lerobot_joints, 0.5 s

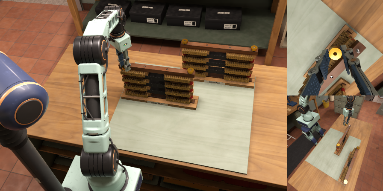R joints -12 31 -1 82 0 67 -133, 569 106 1104, -1 -1 -100, 59 81 -1, 29. Torso joints 429. Base. Camera -403 -382 2131, 60 26 -76, 27 -96 -11
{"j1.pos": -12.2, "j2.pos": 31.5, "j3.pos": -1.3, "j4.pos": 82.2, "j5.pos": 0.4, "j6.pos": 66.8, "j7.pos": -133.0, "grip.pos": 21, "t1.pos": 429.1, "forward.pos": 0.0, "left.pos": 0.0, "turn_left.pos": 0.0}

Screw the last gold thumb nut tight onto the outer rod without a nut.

{"j1.pos": -14.6, "j2.pos": 37.9, "j3.pos": 1.3, "j4.pos": 69.9, "j5.pos": -0.8, "j6.pos": 72.4, "j7.pos": -145.7, "grip.pos": 0, "t1.pos": 428.5, "forward.pos": -0.1, "left.pos": 0.1, "turn_left.pos": 0.0}
